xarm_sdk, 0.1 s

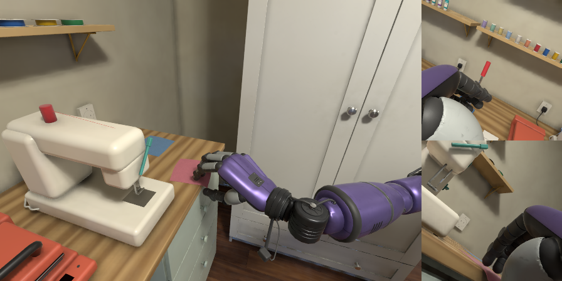R 951 -439 1, 75 -30 -58, 54 -21 81, 36, tips 26 51 218, 37 113 219, 7 113 219, -22 114 213, -48 117 191. L 844 232 378, 52 -66 -54, -80 -60 -3, 168, tips 26 19 216, 37 -182 218, 7 -183 219, -22 -184 213, -49 -181 180. Camera 746 96 494, 28 -82 -49, -94 -33 1
right.set_servo_cartesian([950.8, -438.9, 1.3, 125.7, 0.1, 68.3])
right.set_gripper_position(182)
right.move_thumb(26.4, 50.5, 217.9)
right.move_index(36.6, 112.6, 219.5)
right.move_middle(7.2, 113.0, 219.2)
right.move_ring(-21.7, 113.6, 212.8)
right.move_little(-48.0, 117.0, 191.3)
left.set_servo_cartesian([843.9, 231.8, 377.9, -177.2, -57.2, -55.5])
left.set_gripper_position(850)
left.move_thumb(26.3, 18.5, 216.2)
left.move_index(36.9, -182.4, 218.3)
left.move_middle(7.0, -182.9, 219.3)
left.move_ring(-21.9, -184.0, 212.7)
left.move_little(-49.1, -180.8, 180.0)

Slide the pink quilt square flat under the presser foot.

right.set_servo_cartesian([951.6, -439.1, 1.2, 125.7, 0.0, 68.4])
right.set_gripper_position(150)
right.move_thumb(26.4, 55.6, 217.9)
right.move_index(36.6, 108.5, 219.5)
right.move_middle(7.2, 109.0, 219.2)
right.move_ring(-21.7, 109.6, 212.8)
right.move_little(-48.0, 112.0, 191.3)
left.set_servo_cartesian([844.1, 231.8, 377.8, -177.1, -57.2, -55.6])
